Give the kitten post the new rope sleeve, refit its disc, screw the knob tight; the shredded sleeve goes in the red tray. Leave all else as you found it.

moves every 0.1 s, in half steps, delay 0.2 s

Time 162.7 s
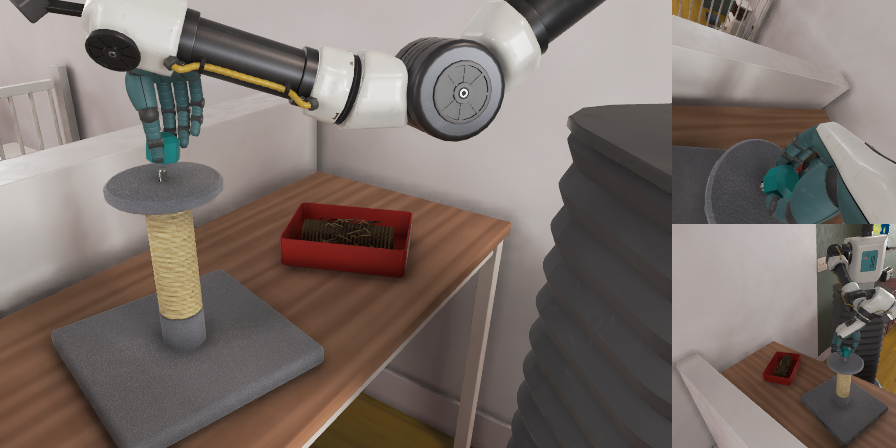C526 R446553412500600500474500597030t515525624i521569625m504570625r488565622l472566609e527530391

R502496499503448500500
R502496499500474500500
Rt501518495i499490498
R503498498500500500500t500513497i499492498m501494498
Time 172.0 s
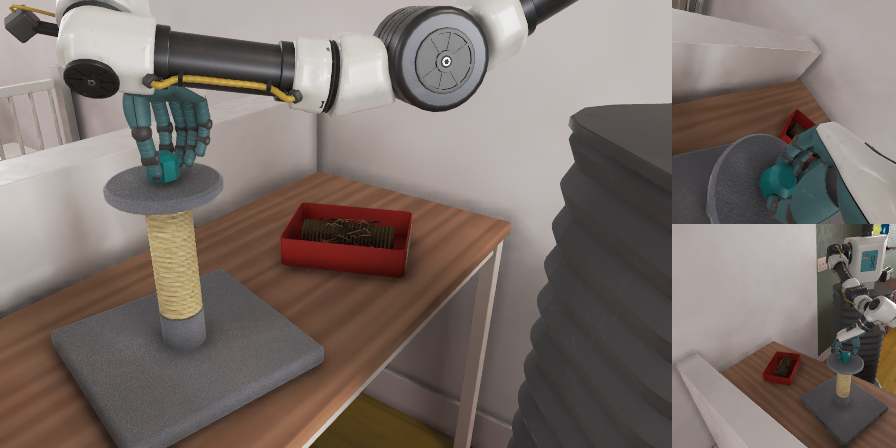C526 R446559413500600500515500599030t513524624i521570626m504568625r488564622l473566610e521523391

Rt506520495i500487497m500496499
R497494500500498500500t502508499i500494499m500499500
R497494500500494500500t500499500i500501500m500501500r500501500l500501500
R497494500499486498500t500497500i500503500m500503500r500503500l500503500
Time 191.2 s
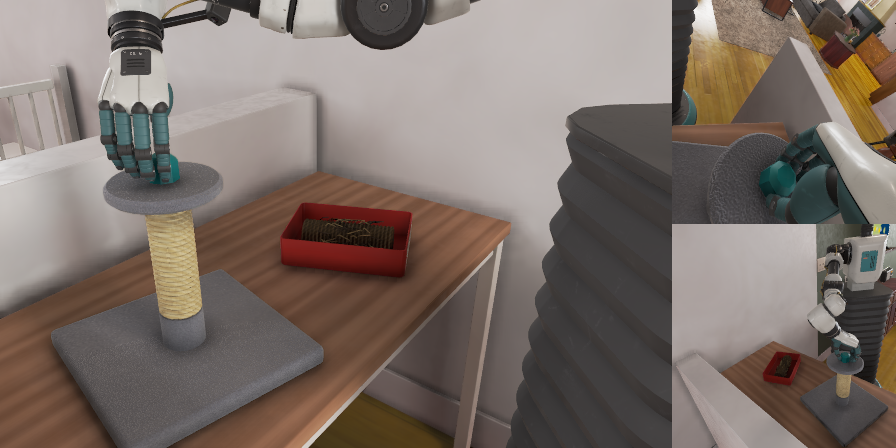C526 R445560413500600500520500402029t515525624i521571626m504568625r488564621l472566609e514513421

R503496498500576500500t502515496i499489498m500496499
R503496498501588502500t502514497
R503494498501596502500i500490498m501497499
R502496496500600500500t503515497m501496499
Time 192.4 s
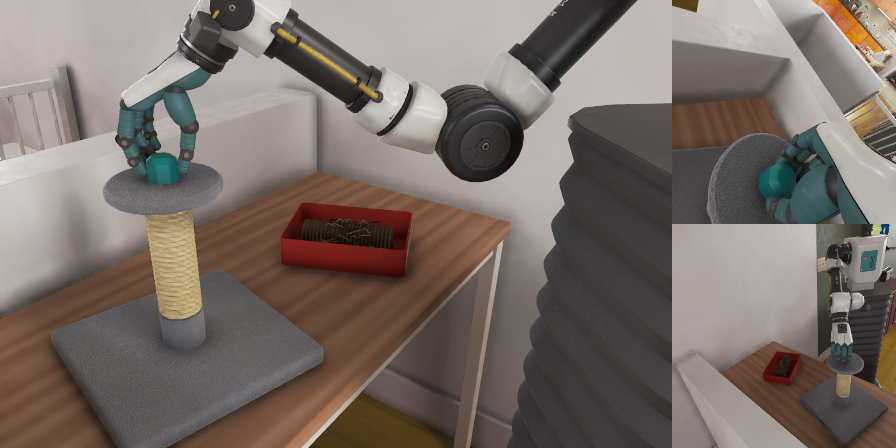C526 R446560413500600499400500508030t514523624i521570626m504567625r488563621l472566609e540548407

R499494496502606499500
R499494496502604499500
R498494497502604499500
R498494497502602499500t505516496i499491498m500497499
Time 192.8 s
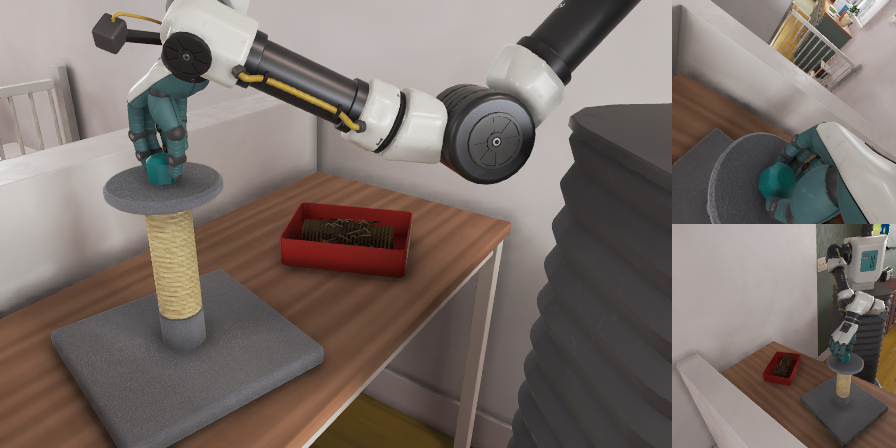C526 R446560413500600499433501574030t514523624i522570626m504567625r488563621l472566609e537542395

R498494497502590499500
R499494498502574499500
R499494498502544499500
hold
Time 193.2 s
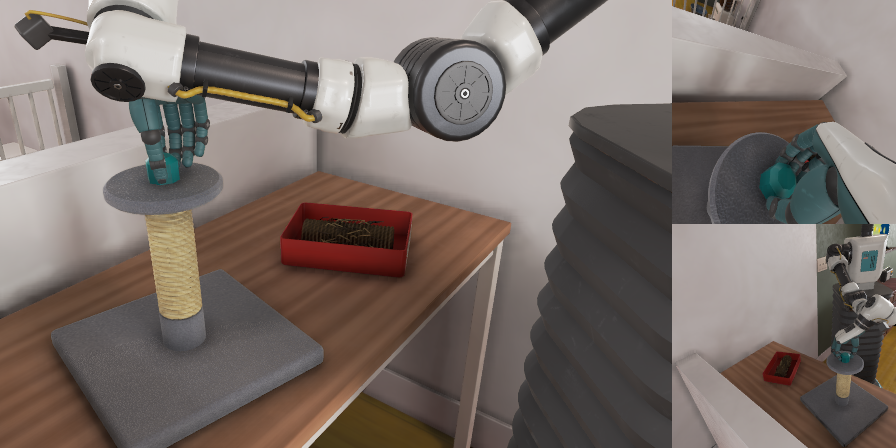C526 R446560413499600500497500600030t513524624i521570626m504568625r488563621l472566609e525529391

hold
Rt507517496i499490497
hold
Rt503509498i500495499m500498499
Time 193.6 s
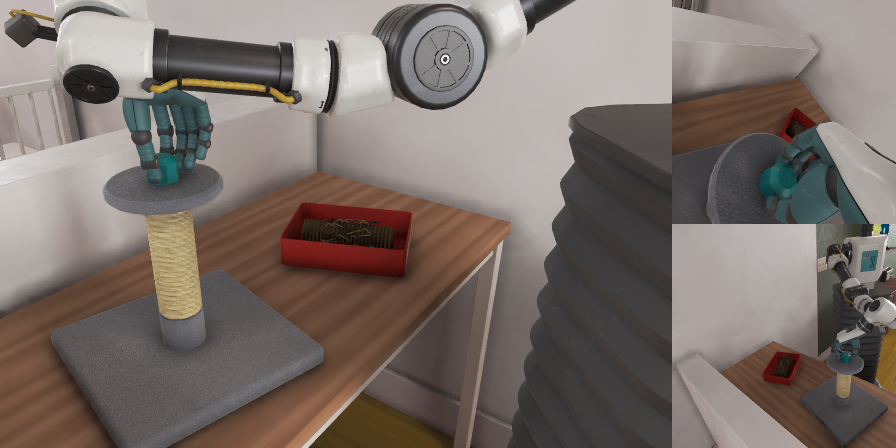C526 R446560413500600500516500599030t513524624i521570626m504568625r488563621l472566609e521523391

R498494501500496500500t499500500i501500500m501500500
R498494501500488500500t499498500i501502500m500502500r500502500l500502500
R500494500499478498500t500496500i500504500m500504500r500505500l500505500
R502494499499460498500t502492500i500509500m500509500r500512500l500513500
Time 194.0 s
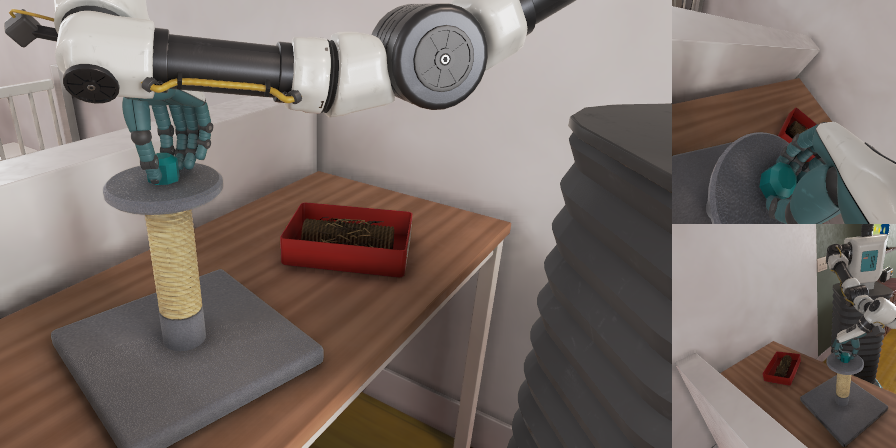C526 R446560413499600500515500599032t513523624i521571626m504568625r488563621l472566609e521523391

R503496498500434500500t502492500i500507500m500509500r500512500l500513500
R505498497500412500500t502496500i500504500m500506500r500510500
R505496497500400500500t501500500m500501500
R503494498500396500500i500499500
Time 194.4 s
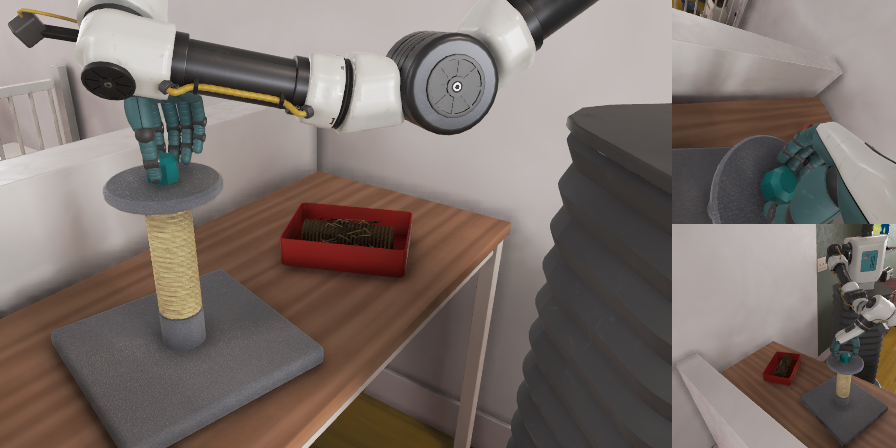C526 R445560413500600499486501599047t514516624i521578626m504577625r487574622l472577610e527531391

R503496500502396499500
R503496500503396500500
R502496499500396500500
R502496499498396501500
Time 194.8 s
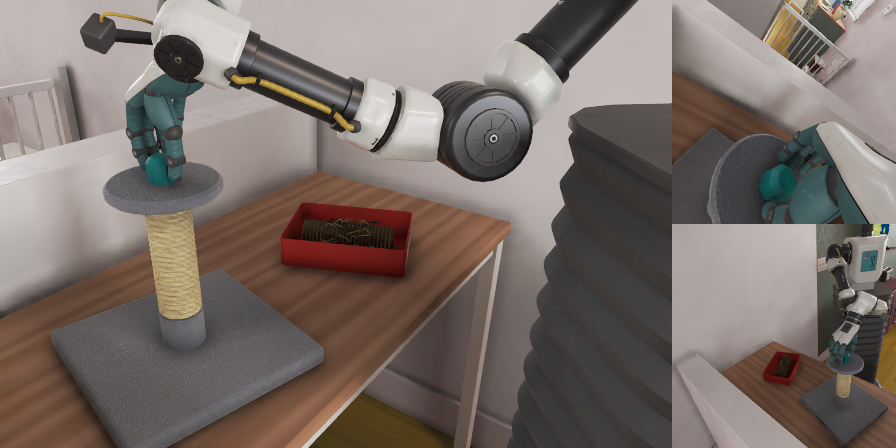C526 R445560413500600499424501565048t515515624i521578626m504578625r487578621l472580609e537543396

R502496499498396501500
R503496498500396500500
R503498498500396500500
R503498498499396498500
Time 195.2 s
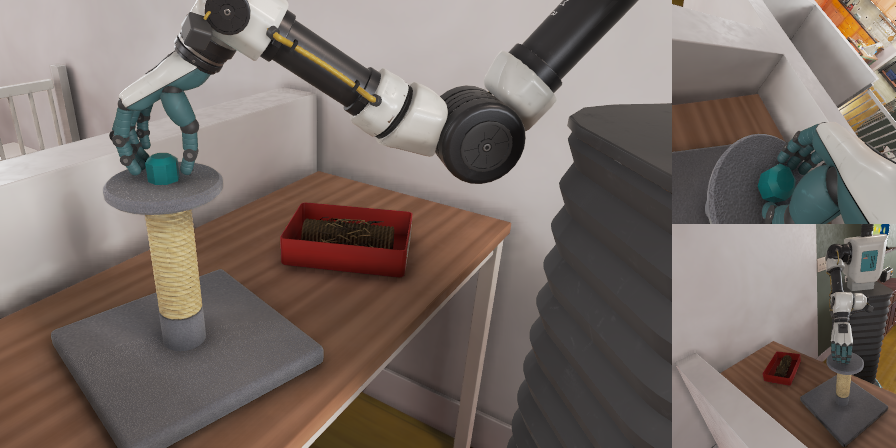C526 R445560413500600500400500495048t515515624i521578626m504578625r487578621l472580609e540547410

R502496499499396498500
R502496499499396498500
R502496499499394498500
R503494498499402498500t500512500i500489500m500489500r500489500l501489500
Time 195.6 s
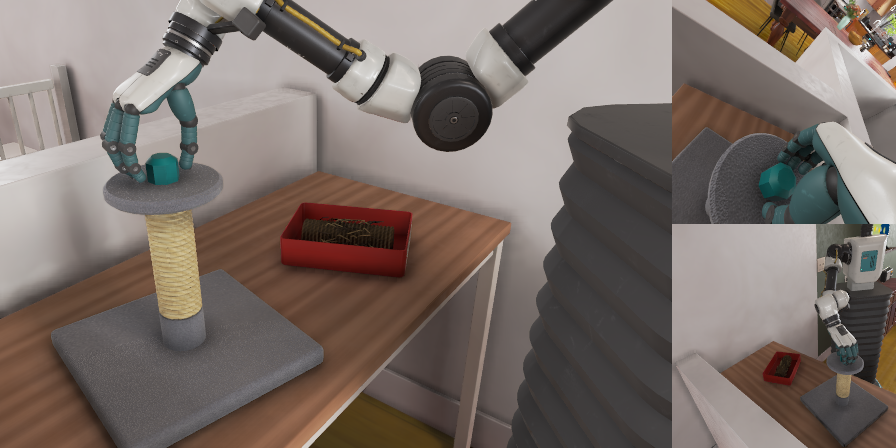C526 R445560413500600501430500429048t515515624i521578626m504578625r487578621l472580609e533541424

R503492498499416498500t501511498i500494499m500497499r500494500l501493500
R503494498500432500500t500504500i500495500m500495500l500496500
R506494498500448500500t500503499i500496499m500498499r500494500l500494500
R506496498500464500500t501521495i499485497m500492499
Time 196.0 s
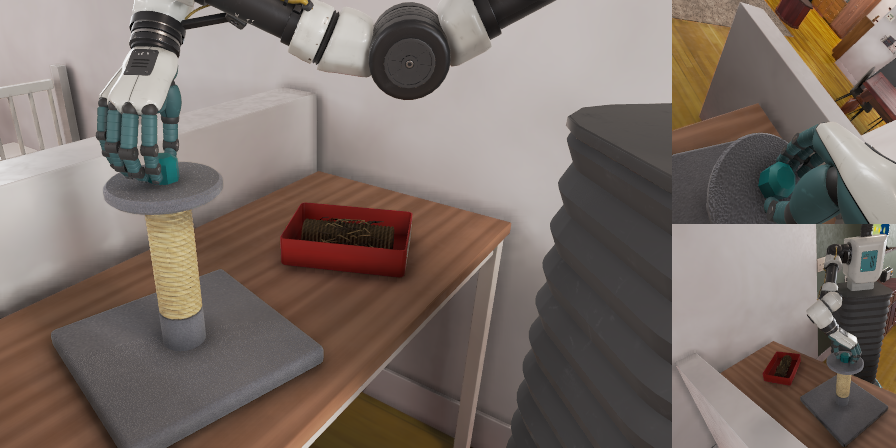C526 R445560413500600500491500400034t515523624i521572626m504571625r487571622l473573610e520524424

R504496499500480500500t503538485i499477493m500489496
R503494498501490502500t504543480i499474491m501488496
R503494498501500502500t504541481m501489496
R505494497500510500500t504539483i499473491r500498500l500498500
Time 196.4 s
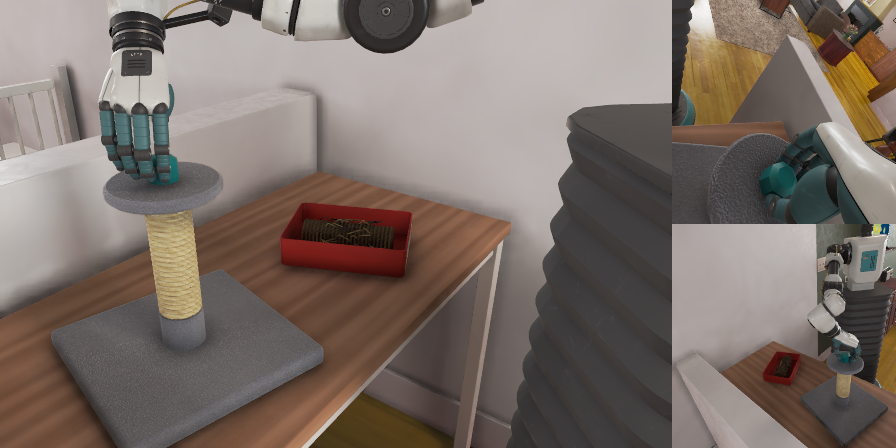C526 R445560413500600500520500402030t515525624i521571625m504569625r487566622l472568610e514512421

R503496498500532500500t504536485i499475492
R502496496501550502500t504530489i499479494m500491497
R502496496501568502500t503524492i500483496m500493498
R502496496501582502500t503519495i500486497m500494499
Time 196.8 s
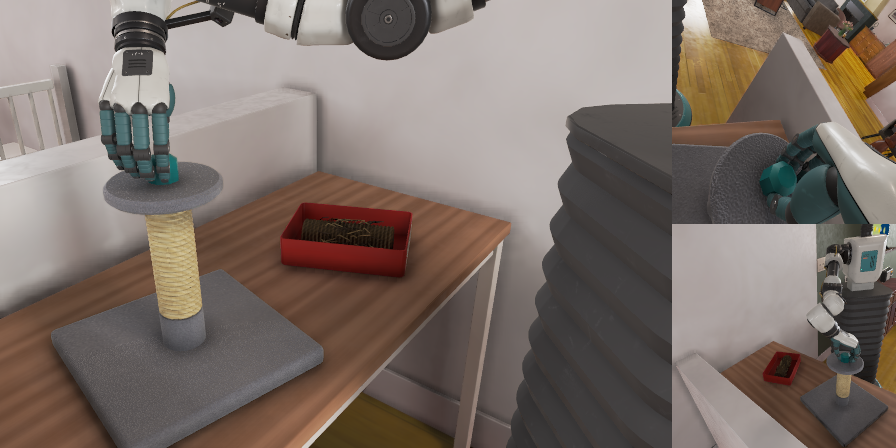C526 R445560413501600499511499401029t514526624i521571625m504569625r487564622l472566610e516517422

R502496496500592500500t502515496i499488497m501496499
R502496496500598500500t503513497i499489498
R502496496500604500500t503512497i499490498m500498499
R500496497501604502500t503516496i499488497m500497499
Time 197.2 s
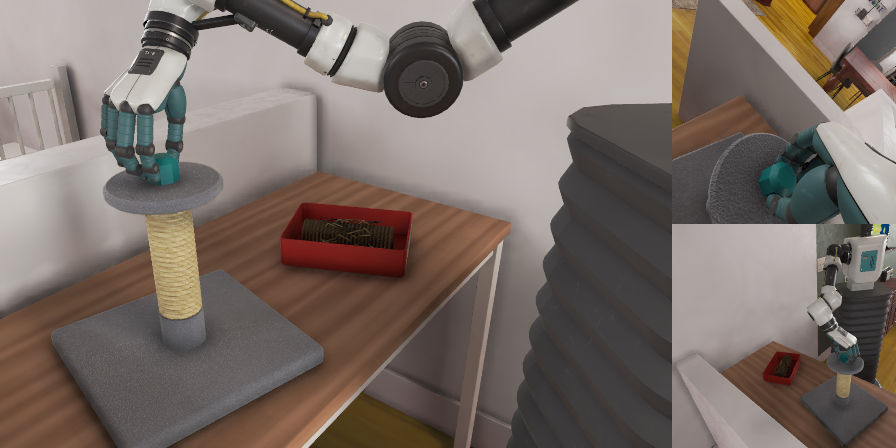C526 R445560413500600500457500410030t514525624i522570626m504568625r487564622l472565610e528534426

R500496497503606500500t504520495i499487497m500496499
R500496497502606499500t504522494
R500496497502606499500t504523493i499486496
R500496497503604500500
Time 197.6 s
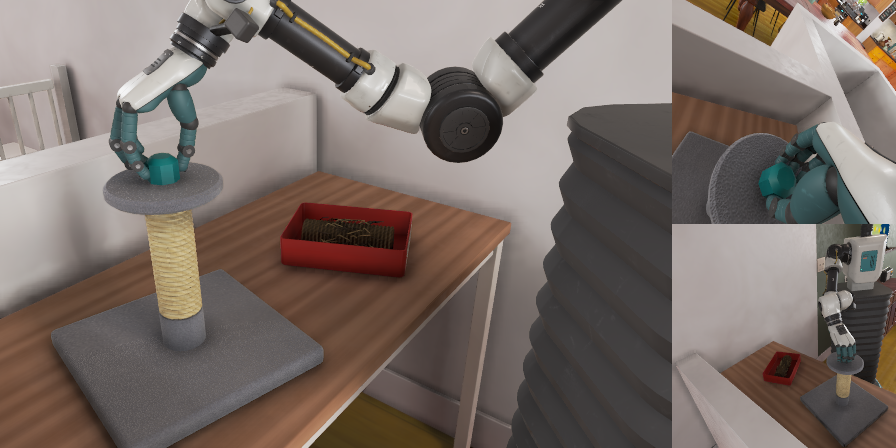C526 R446560413500600500408500462030t514524624i522570626m504568625r487564622l472565610e538546418

R499496496503604500500t505522494
R499496496503604500500
R498496497502604499500
R499496498502604499500
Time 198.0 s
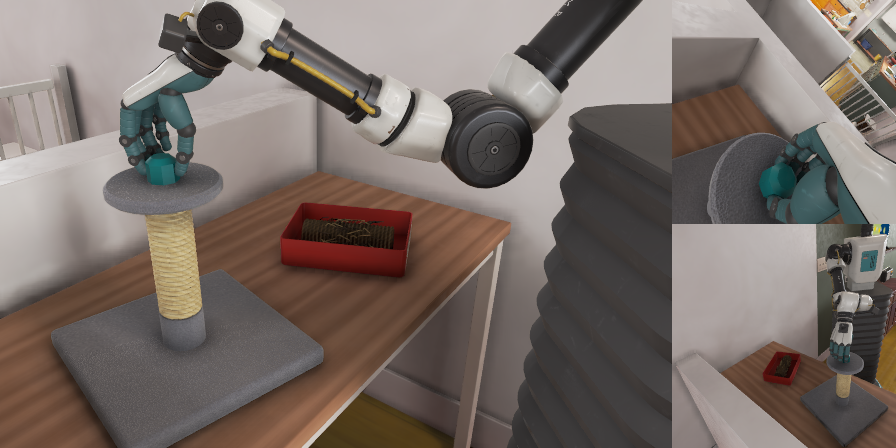C526 R446560413500600499406500535030t513524624i522569625m504568625r487564622l472565610e540547401

R499496498502604499500t506521495i498488497
R498496497502606499500
R499494498502598499500t507520495
R499494498502584499500
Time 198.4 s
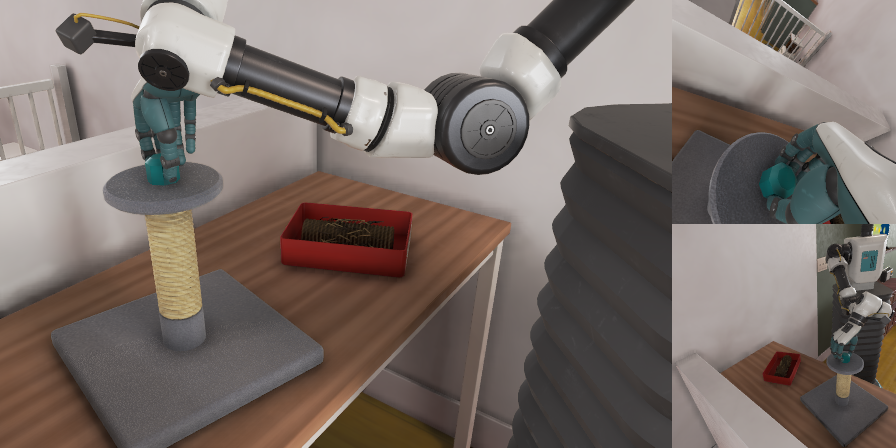C526 R446560413499600499455501589030t513524624i522569625m504568625r487564622l472565610e533538392

R500494500502560499500
Rt507519495
R500494500500508497500
hold
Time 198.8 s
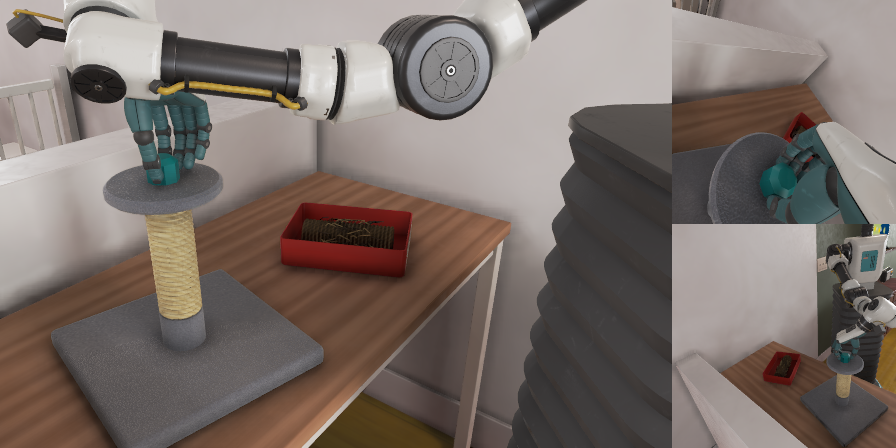C526 R446560413499600500513500599030t513524624i521570626m504568625r487564622l472565610e522524391

R500494500500500500500
hold
hold
R500494500500496500500t505515497i500490498m500497499
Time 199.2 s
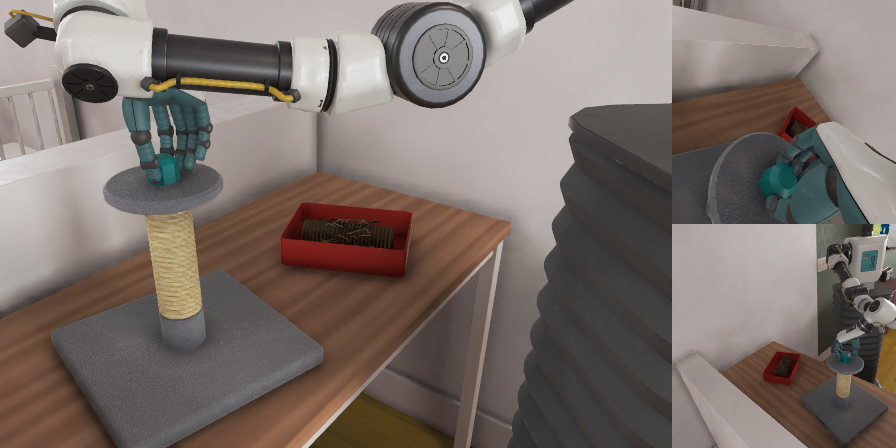C526 R446560413500600500516500599030t514524624i521570626m504568625r487564622l472565610e521523391

R500494500500492500500t502505499i500497499m500499499
R500494500502484499500t500499500i500501500m500501500r500501500l500501500
R500494500500472497500t500497500i500503500m500504500r500504500l500504500
R499496498499446498500t500495500i500505500m500505500r500506500l500506500
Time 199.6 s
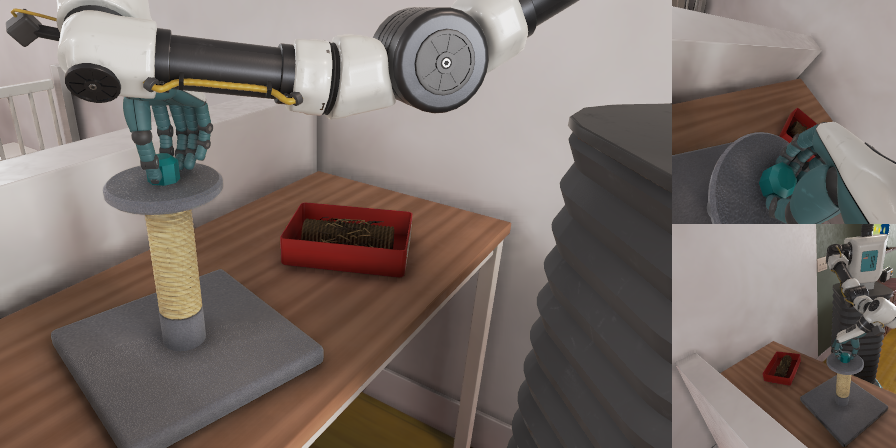C526 R446560413499600500513500599031t514524624i521571626m503568625r487564622l472565610e523525391

R502496499500420500500t501492500i500508500m501509500r500512500l500513500
R504498499500404500500i500505500r500511500l500512500
R504496499500398500500t501497500m501504500r500508500
R503496498500398500500
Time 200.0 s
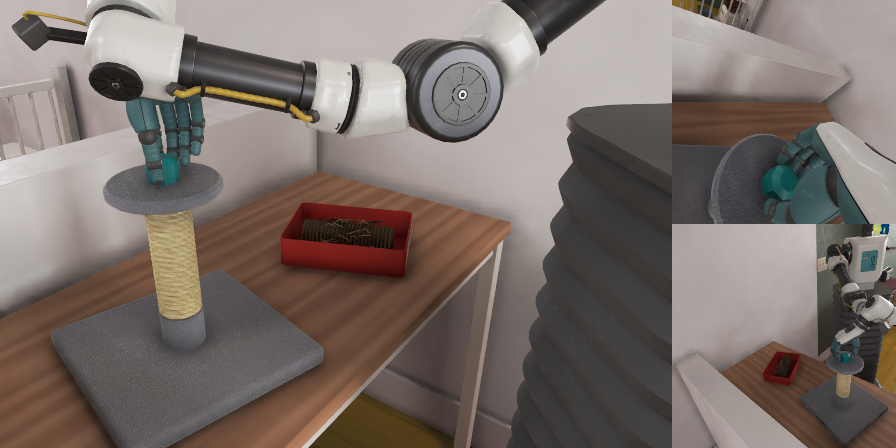C526 R445560413500600499478501598042t514518624i521576626m503574625r487570622l472572610e528533392

R502496499501396502500t500501500
R502496499501396502500
R503496500500396500500
R502496499500396500500
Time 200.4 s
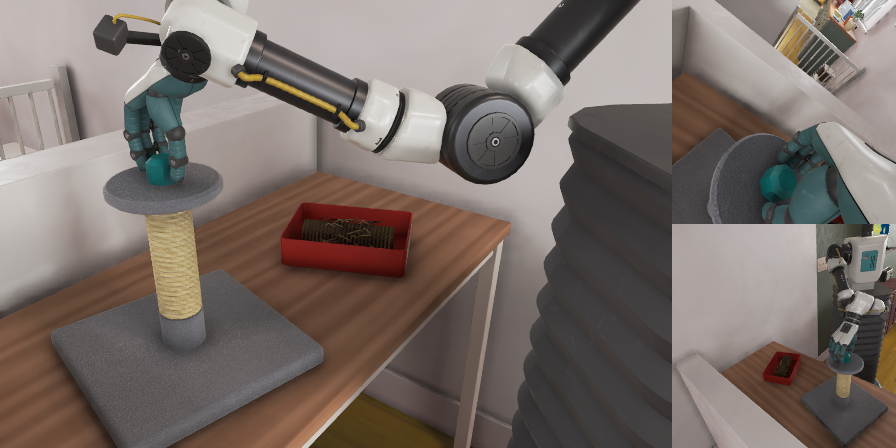C526 R445560413500600499418501557048t515515624i521578626m504578625r487578622l472581610e538545397

R502496499500394500500
R503498498500394500500
R503496498499394498500
R503496498499396498500
